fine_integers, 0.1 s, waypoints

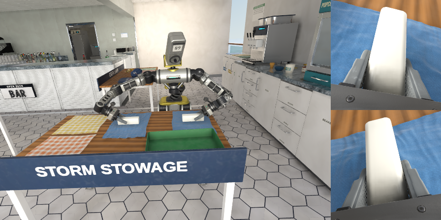R 457 -356 850, -1 84 -55, 100 1 0, 46. L 450 141 850, 1 -84 -55, -100 -1 0, 46. Base. Camera 1585 -16 1377, -93 -4 -38, -2 100 -6
45678,-35596,85020,-16089,-16279,-8713,4584,45040,14128,85032,16342,-16111,8867,4595,0,0,0

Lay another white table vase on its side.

45509,-35913,83336,-16093,-16247,-8748,3795,45057,14119,83337,16328,-16084,8881,3799,-64,4,0
